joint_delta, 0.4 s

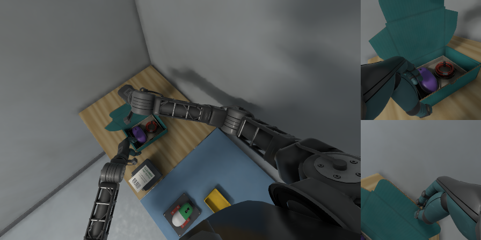R joints 39 16 -52 97 6 -70 41, 605 0 275, 25 1 -97, 94 25 24, 0, tips 17 39 124, 25 53 126, 5 51 124, -12 48 122. L joints 0 30 -35 107 18 -46 43, 453 97 91, -1 -37 -93, -100 8 -2, 58, tips 15 -10 124, 21 -83 125, 4 -83 126, -13 -87 121. Torso joints 516. Base. Camera 208 -30 854, 31 -19 -93, -53 -85 0

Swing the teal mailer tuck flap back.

R414541458549249629628500t501522491i495484493m500498499r501497498 L502502498494512499497501t500500500i500500500m500500500r498496501 B500500500
